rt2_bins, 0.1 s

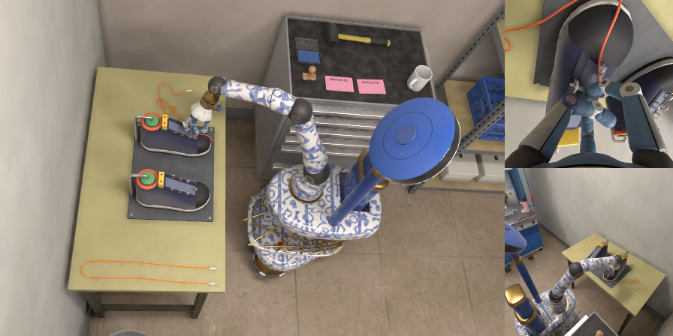R 593 -123 129, 33 29 -90, -10 96 27, 13, tips 0 28 101, 8 1 135, -8 1 135. Base. Camera 627 930 1962, -14 -44 -89, -99 -2 17

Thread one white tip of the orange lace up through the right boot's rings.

0 129 125 127 122 129 127 255 128 128 128 128 128 128 128 128 128 128 128 128
